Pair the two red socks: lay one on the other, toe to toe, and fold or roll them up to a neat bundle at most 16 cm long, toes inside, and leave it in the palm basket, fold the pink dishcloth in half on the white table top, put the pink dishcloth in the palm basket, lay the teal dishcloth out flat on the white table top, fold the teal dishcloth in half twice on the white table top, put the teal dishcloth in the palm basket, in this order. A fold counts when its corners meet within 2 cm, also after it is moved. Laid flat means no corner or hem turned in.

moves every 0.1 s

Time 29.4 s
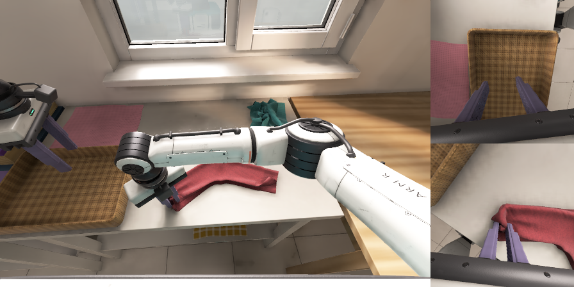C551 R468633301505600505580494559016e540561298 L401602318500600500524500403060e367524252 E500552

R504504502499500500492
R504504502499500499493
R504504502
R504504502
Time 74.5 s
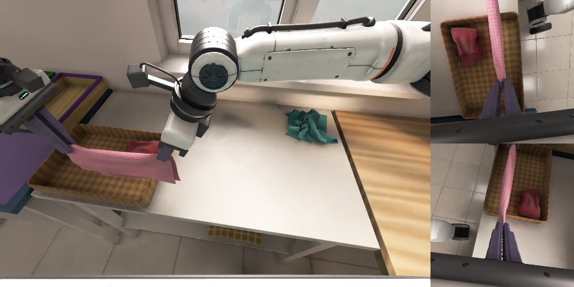C551 R465589311454589505511500599003e574525304 L406590318501600500489500401009e368519254 E500552

R448500487500502501500 L448500492499502501500
R449502487500502501500 L449503491499502500500
R451505488501502501500 L451505491500502501500
R459507489 L459508491
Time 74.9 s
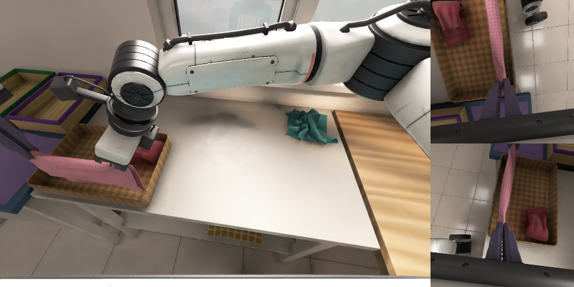C551 R443590305454588506513500599003e552525305 L384591313500600500487500401009e364526242 E500552

R469508492500501500500 L469509493
R484506496 L483506496
R495503499
R500500500
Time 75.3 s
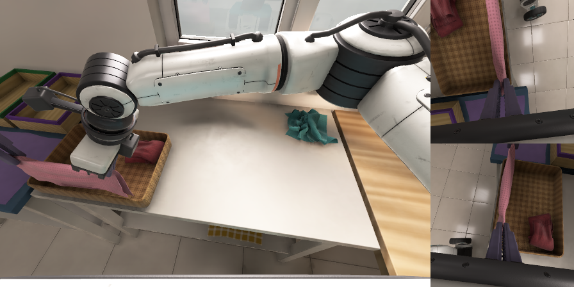C551 R437592304454589506514500599003e543527304 L378593312500600500487500401009e363529238 E500552

hold
hold
hold
hold
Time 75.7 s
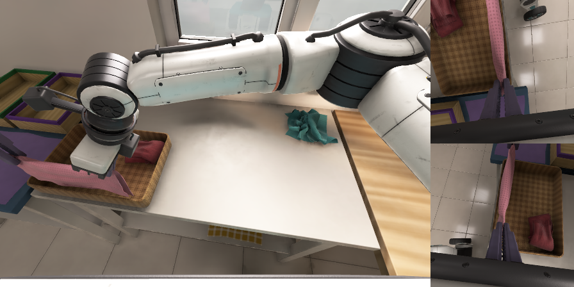C551 R437592304454588506514500599003e543527304 L378593312500600500487500401009e363529238 E500552

hold
hold
hold
hold
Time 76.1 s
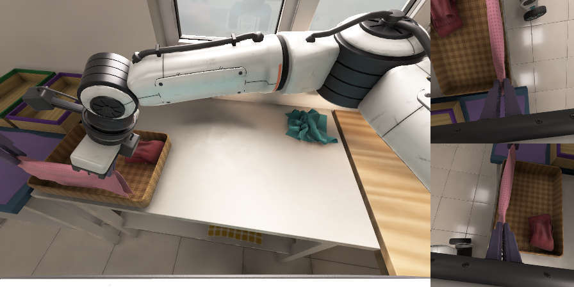C551 R437592304454588506514500599003e543527304 L378593312500600500487500401009e363529238 E500552

hold
hold
hold
hold
